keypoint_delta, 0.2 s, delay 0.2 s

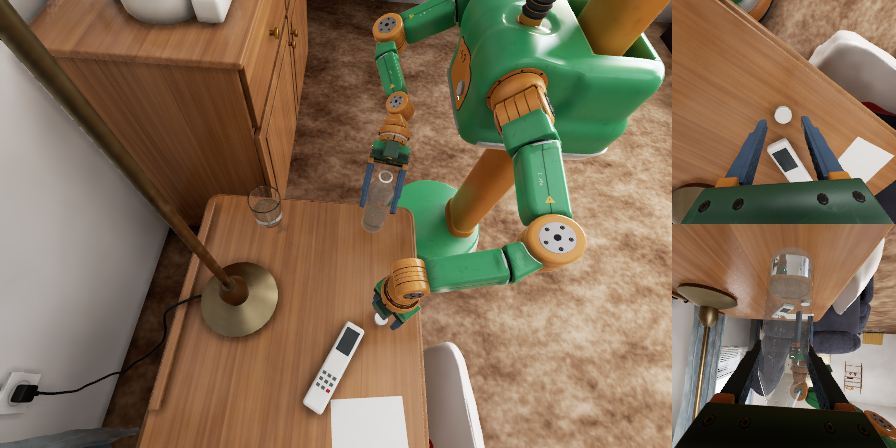R 117 598 367, -21 41 -89, 97 0 -24, 57. L 136 699 153, 1 100 -1, 59 -2 -81, 50. Camera 1235, 4 88 47, 100 -4 0

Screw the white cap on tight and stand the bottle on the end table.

R500500500504500499495500501 L499536498499501501499500501
